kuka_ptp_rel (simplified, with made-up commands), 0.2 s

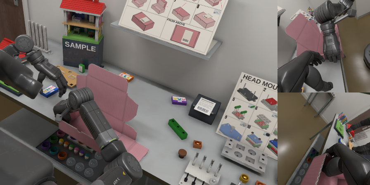R joints 69 -1 -61 85 57 -74 -21, 480 169 20, 17 0 -98, 3 100 0, 5, tips 15 38 124, 21 58 125, 4 58 125, -12 59 121, -27 62 109. L joints 66 51 -30 94 94 -94 -32, 506 266 120, -7 -2 -100, -38 92 0, 70, tips 15 -4 125, 21 -89 125, 4 -89 125, -12 -90 122, -27 -90 109. Torso joints 180. Base. Camera -128 -418 793, 75 33 -58, 48 -87 13

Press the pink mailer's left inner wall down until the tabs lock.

R: GRIP(0.0)
R: SET_thumb({thumb_x -0.1, thumb_y -8.3, thumb_z 3.5})
R: SET_index({index_x 0.2, index_y 5.5, index_z 2.2})
R: SET_middle({middle_x -0.1, middle_y 2.8, middle_z 2.0})
